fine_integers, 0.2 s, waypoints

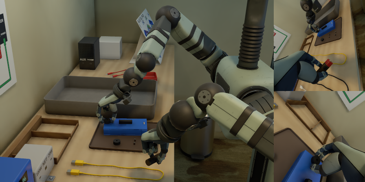R 525 -65 47, -2 -1 -100, 97 -25 -1, 21, tips 12 23 104, 20 58 105, 5 56 104, -9 36 47. L 380 268 111, 0 0 -100, -64 77 0, 5, tips 13 -27 104, 13 -52 105, 5 -38 53, -8 -37 47. Base. Camera 470 987 630, -5 -91 -40, -100 5 1
52475,-6530,4744,-24789,-19226,281,2130,1241,2297,10426,1989,5767,10509,467,5607,10435,-867,3569,4701,38007,26752,11113,10644,-29538,9,493,1253,-2731,10400,1294,-5181,10467,539,-3787,5258,-838,-3656,4664,0,0,0

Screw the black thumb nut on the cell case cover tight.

52579,-6518,4733,-19820,-24327,176,2753,1239,1790,10426,1989,6265,10509,466,6106,10435,-863,3534,4774,38020,26749,11114,10644,-29535,4,0,1357,-4324,9806,1517,-3788,9939,538,-3789,5251,-837,-3664,4667,3,1,0
